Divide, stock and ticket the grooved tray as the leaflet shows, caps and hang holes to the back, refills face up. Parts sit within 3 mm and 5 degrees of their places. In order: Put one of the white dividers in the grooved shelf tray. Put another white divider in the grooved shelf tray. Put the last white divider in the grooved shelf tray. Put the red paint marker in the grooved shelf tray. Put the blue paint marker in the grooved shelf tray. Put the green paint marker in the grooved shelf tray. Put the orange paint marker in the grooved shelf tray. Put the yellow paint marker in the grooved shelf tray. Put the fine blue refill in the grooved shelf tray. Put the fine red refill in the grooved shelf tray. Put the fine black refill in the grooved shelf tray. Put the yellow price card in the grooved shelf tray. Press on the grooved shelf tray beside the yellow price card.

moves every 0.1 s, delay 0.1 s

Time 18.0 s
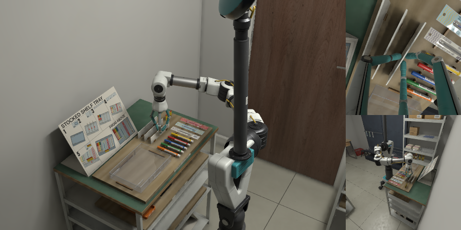C536 R483857710500600500584500446008t500489700i509505700m491505700e571794709

Rt500501500i495497500m505497500
Rt500503499i497498499m503498499
Rt500507497i493495496m507495496
Rt500512495i489493494m511493494
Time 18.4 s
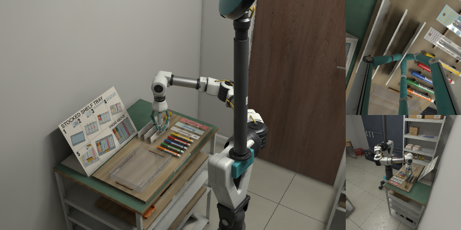C536 R483857710500600500584500446003t500490700i506504700m494504700e571794709

Rt500513495i487491493m512492493
R500495499m512492494
R500487499t500511496i488491494
R500479498m511491495
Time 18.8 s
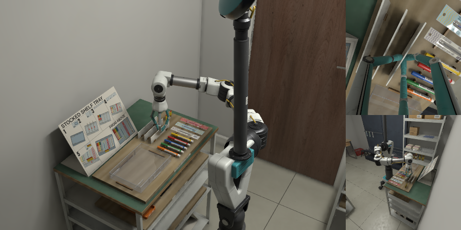C536 R483856710500600500584500446000t500492699i504503699m496503699e571793709

R499472496500501500500
R496472487500506500500
R491475473500514500500
R484482456500524501500
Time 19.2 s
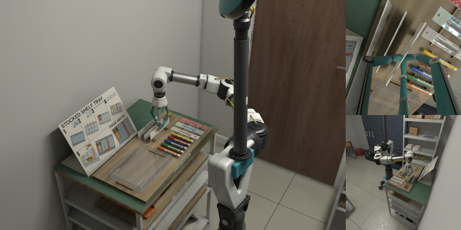C536 R482848708500600500582500443000t500492699i504503699m495503699e569790708

R478487441500532501500
R474491431500537501500
R473491427500539501500i489490494
R473492426499540501500e460495485
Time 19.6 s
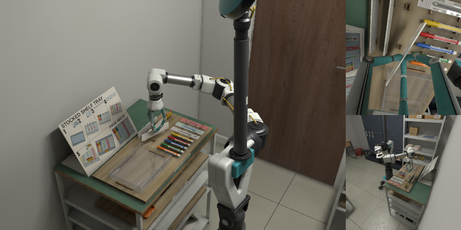C536 R474844688499600500555501417000t500492699i504503699m495503699e559789705

R473492426499541501500
R473492426499541501500
R473492426500541502500
R473493426500541502500
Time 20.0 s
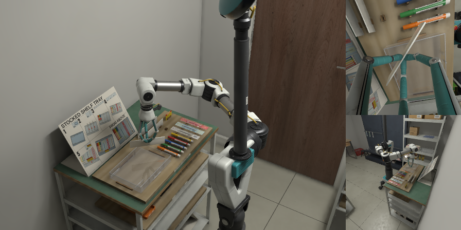C536 R464841660498600501504501400000t500492699i505503699m495503699e543786698

R473493426499541502500m510490494
R475494431499538502500
R478496440499533501500
R484502455500525501500
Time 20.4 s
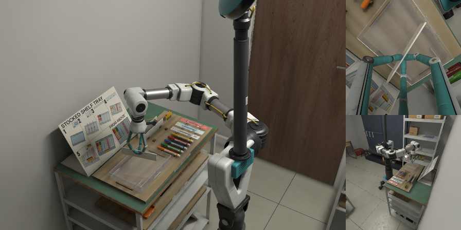C536 R456839639497600502464501407000t500492699i505503699m495503699e527784686

R490509471500516501500i487492494m513493494
R495513485500508501500
R498513494
R500509498499501501500
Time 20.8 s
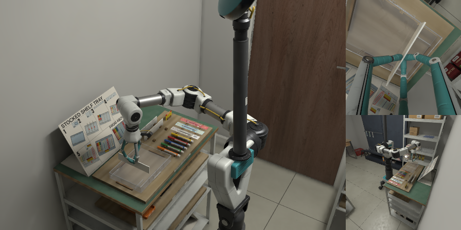C536 R452842629497600503447501415000t500492699i504503699m496503699e522785682

hold
hold
R500500498500500500500
hold
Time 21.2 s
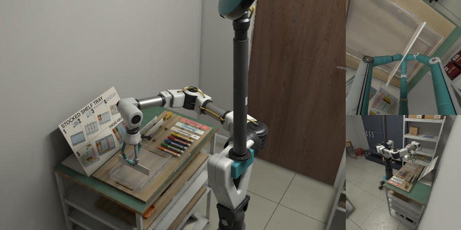C536 R452844629496600502446499416000t500492699i504503699m496503699e523786683

R500499498
R500500499500501499500
R500501499501501498500
R499504499501502498500
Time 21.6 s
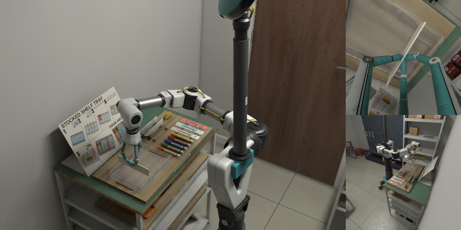C536 R452844629496600502446500416000t500492699i504503699m496503699e522786682

R499507498
R500508498
R502506498
R502506498500500499500
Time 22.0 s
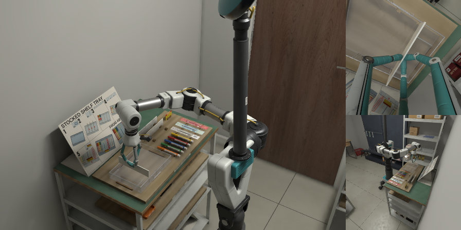C536 R452847629498600503445501417000t500492699i504503699m496503699e522788682

R501507499499500498500
R499512499498500497500
R498516500498500497500
R498517500
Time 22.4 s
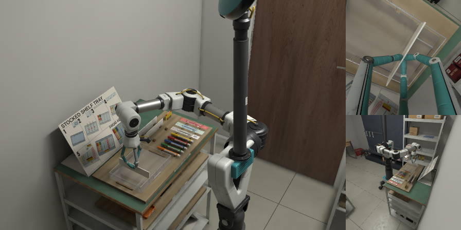C536 R452850629500600501445501417000t500492699i504503699m496503699e521790682

R499516499499500499500
R500511499
R500507499
R500503499
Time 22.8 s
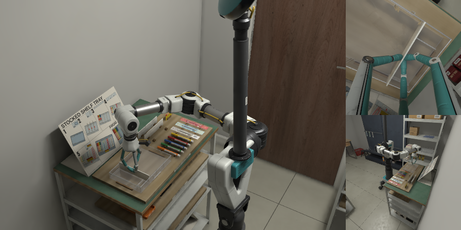C536 R452856629502600500445501417000t500492699i504503699m496503699e521793682

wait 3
Rt500505498i494495497m506496497
Rt500499500i500500501m500500501
Ri501500500m499500500
Rt500499500i501501500m499501500
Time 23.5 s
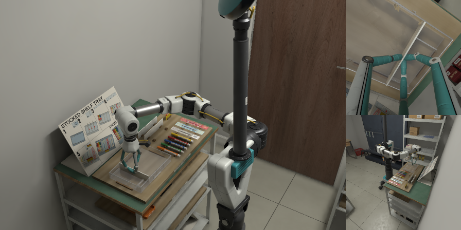C536 R452856629502600500445501417004t500490699i506504700m494504699e521793682

Rt500498500i502501499m498501499
Rt500498500i502501500m498501500
Rt500494500i508504500m493503500
Ri507503500
Rt500497500m495502500
hold
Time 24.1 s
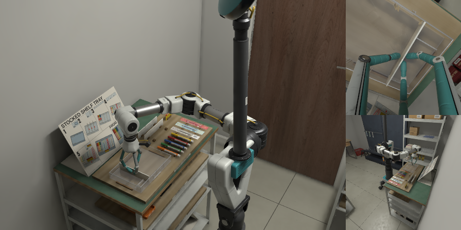C536 R452856629502600500445501417018t500484699i513508699m488508699e521793682

R500495499
R500488499
R501478502500498500500
R503468507500495500500
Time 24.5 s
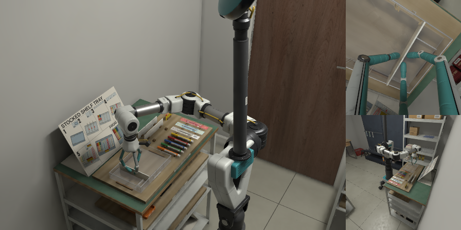C536 R452854629502600500445501417019t500484699i514508699m487508699e521791682

R507466521500487500500
R511471540500478500500
R516482557500470500500
R519492568500465500500
